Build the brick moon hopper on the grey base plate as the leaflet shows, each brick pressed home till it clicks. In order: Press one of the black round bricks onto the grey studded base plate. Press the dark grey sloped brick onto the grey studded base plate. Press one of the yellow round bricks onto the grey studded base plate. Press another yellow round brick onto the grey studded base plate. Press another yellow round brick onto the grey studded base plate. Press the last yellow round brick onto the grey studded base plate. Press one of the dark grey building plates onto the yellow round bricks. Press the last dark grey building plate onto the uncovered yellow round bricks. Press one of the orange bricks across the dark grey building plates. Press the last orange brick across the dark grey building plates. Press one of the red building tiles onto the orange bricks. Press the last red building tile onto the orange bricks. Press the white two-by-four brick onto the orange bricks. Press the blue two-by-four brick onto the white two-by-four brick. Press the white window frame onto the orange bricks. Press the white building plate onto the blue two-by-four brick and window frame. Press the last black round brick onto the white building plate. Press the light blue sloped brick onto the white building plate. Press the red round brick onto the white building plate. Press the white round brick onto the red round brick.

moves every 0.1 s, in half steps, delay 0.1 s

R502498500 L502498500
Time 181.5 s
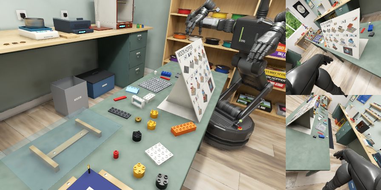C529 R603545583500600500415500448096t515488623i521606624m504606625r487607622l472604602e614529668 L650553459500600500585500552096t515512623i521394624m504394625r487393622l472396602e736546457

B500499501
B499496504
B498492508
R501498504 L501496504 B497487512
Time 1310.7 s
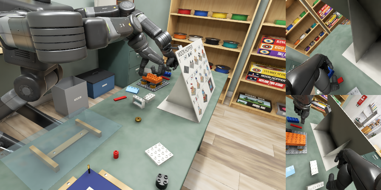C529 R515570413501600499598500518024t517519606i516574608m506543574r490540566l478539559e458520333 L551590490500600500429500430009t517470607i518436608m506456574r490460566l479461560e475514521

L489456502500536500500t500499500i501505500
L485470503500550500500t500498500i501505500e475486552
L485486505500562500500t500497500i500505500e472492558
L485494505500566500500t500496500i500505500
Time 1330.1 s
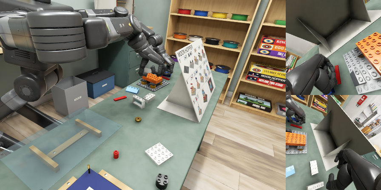C529 R515570413501600499598500518024t517519606i516574608m506543574r490540566l478539559e458520333 L544600494500600500413500550000t517461606i519449608m506456568r490459561l478460555e462523548

L495522497
L497518495
L501512494
L508510489
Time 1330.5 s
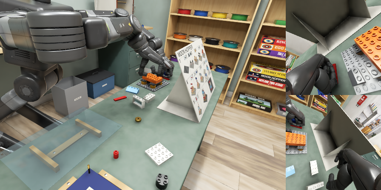C529 R515570413501600499598499518024t517519606i516574608m506543574r490540566l478539559e458520333 L544604494500600499413501550000t517461606i520450607m506457568r490459561l478460555e462525547

L522510484t501496499i501502500m500499499l501500499
L533510480m500499498r500499498l500499498
L528510481t501495499m500499498
L517510485i500502499m500500498r500499498l500499498e518520471
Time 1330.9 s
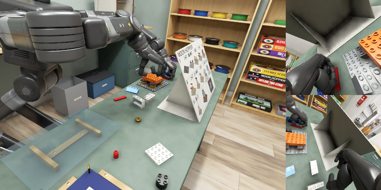C529 R515570413501600499598499518024t517519606i516574608m506543574r490540566l478539559e458520333 L549604492500600499413501550000t517461606i520451606m506456567r490459560l478460554e465527543

L505508493r500499498e512514480
L499506496m500500499
L495496497m500500499
L493484496
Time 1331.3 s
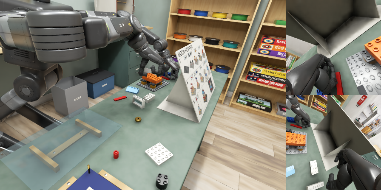C529 R515570413501600499598499518024t517519606i516574608m506543574r490540566l478539559e458520333 L552604490500600499413501550000t517461605i520450607m506456565r490458558l478459552e468528540

L495468497t500501500i499499500m500500502r500501502l501501501
L496456497t500507501i498490501m500500506r500500504l501502503
L495468497t500512501i498484500m500502508r500501504l501502506
Lt500511500i498485500m500502505
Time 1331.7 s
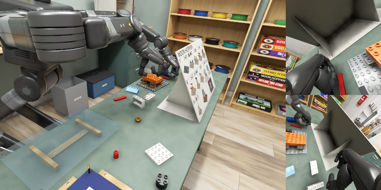C529 R515570413501600499598500518024t517519606i516574608m506543574r490540566l478539559e457520333 L552599490500600500413500550000t517462606i519447607m506456567r490458559l479460554e467525541

Lt500507500m500501503r500500502l500500504
Li499497500m500499502r500500502l500500502
Lr500500502
L495496497r500500502
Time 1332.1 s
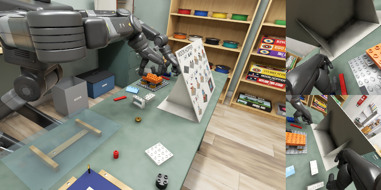C529 R515570413501600499598500518024t517519606i516574608m506543574r490540566l478539559e457520333 L552598490500600500413500550013t517473607i517432607m506457574r490459563l479461559e467525541

L495488497
L496474497500494500500r500501501
L496456497500486500500r500501501
L495452497502472500500e500462492
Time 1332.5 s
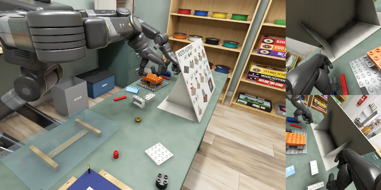C529 R515570413501600499598500518024t517519606i516574608m506543574r490540566l478539559e457520333 L552594490500600499412500548014t517473607i517432608m506457574r490459565l479461559e466523542

L493460496502456500500e503452482
L495476497502444500500
L495490497500436500500e514484472
L495498497500434500500e518506473
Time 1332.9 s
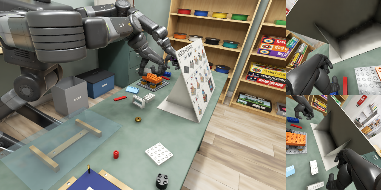C529 R515570413501600499598499518024t517519606i516574608m506543574r490540566l478539559e457520333 L552587490500600500402500518014t517474607i517432608m506457574r490460566l479461559e466513539

L494502499500432500500
L495502497500432500500
L496500497500432500500
L496500497500432500500
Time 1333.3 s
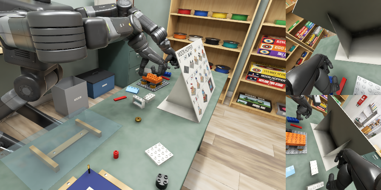C529 R515570413501600499598500518024t517519606i516574608m506543574r490540566l478539559e458520333 L551587490500600500404500472014t517474607i517432608m506457574r490460566l479461559e469512534

L495502497500436500500e526506442
L495502497502444500500
L496502497502458500500
L496508499500474500500
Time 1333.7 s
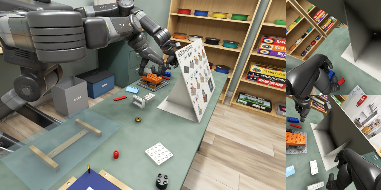C529 R515570413501600499598499518024t517519606i516574608m506543574r490540566l478539559e458520333 L551587490500600500424500435014t517474607i517432608m506457574r490460566l479461559e473511523

L496518499500488500500
L496520499
L496516497
L496510499
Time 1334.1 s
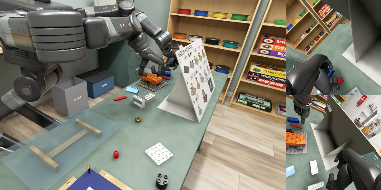C529 R515570413501600499598500518024t517519606i516574608m506543574r490540566l478539559e458520333 L551590490500600500430500429014t517474607i517432608m506457574r490460566l479461559e475514520

hold
hold
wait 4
L496492497t500495499i500505500
L496484497500502500500
